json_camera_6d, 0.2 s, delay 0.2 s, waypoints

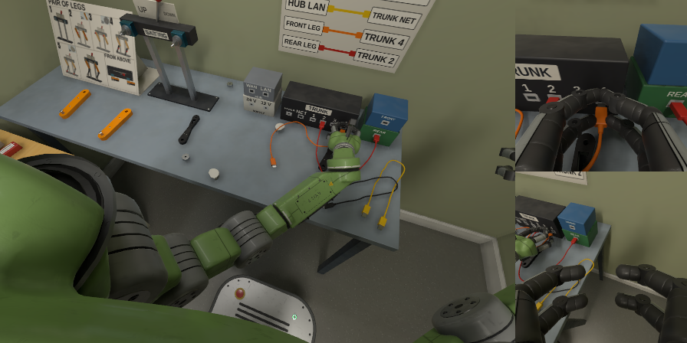R 541 -27 470, -3 -29 96, 100 -3 2, 31, tips 19 -24 131, 18 24 130, -18 23 130, -18 -24 130. L 299 -144 778, 30 -55 78, 95 27 -18, 0, tips 18 3 145, 18 -6 145, -18 -13 145, -18 13 146. Base. Camera 1400, 0 -54 -84
{"right": {"position": [0.541, -0.027, 0.470], "rotation": [-0.026, -0.955, -0.294, 0.999, -0.034, 0.023], "gripper": 0.031, "thumb": [0.019, -0.024, 0.131], "index": [0.018, 0.024, 0.130], "middle": [-0.018, 0.023, 0.130], "ring": [-0.018, -0.024, 0.130]}, "left": {"position": [0.299, -0.144, 0.778], "rotation": [0.110, -0.788, -0.606, 0.947, 0.267, -0.176], "gripper": 0.000, "thumb": [0.018, 0.003, 0.145], "index": [0.018, -0.006, 0.145], "middle": [-0.018, -0.013, 0.145], "ring": [-0.018, 0.013, 0.146]}, "base": [0.000, 0.000, 0.000]}

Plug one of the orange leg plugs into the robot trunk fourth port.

{"right": {"position": [0.540, -0.026, 0.470], "rotation": [-0.027, -0.956, -0.294, 0.999, -0.035, 0.023], "gripper": 0.032, "thumb": [0.019, -0.024, 0.131], "index": [0.018, 0.024, 0.131], "middle": [-0.018, 0.024, 0.130], "ring": [-0.018, -0.024, 0.130]}, "left": {"position": [0.302, -0.149, 0.781], "rotation": [0.110, -0.788, -0.606, 0.947, 0.267, -0.176], "gripper": 0.000, "thumb": [0.018, -0.022, 0.128], "index": [0.018, 0.032, 0.117], "middle": [-0.018, 0.025, 0.120], "ring": [-0.018, -0.026, 0.119]}, "base": [0.000, 0.000, 0.000]}
